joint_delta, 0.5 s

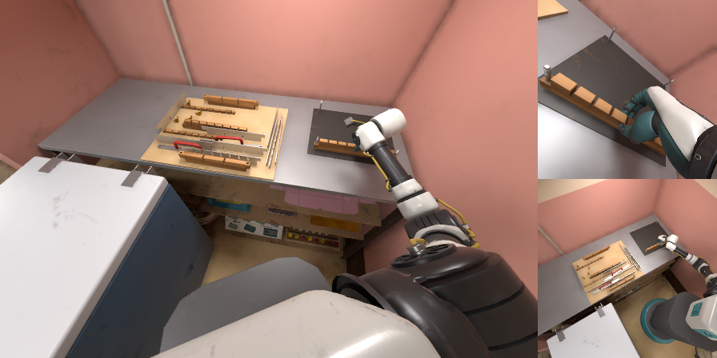R joints 11 48 92 27 -70 36, 482 -550 58, 1 0 -100, 84 -54 1, 12, tips 15 33 124, 23 60 125, 6 60 125, -11 43 55, -22 42 51. Torso joints 358. Base. Head -19 53. Camera 75 -30 609, 55 -20 -81, -33 -94 1

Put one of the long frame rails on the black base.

R496487491488512498488t505527489i498487495m499487493r500499500l501500500 B500500500
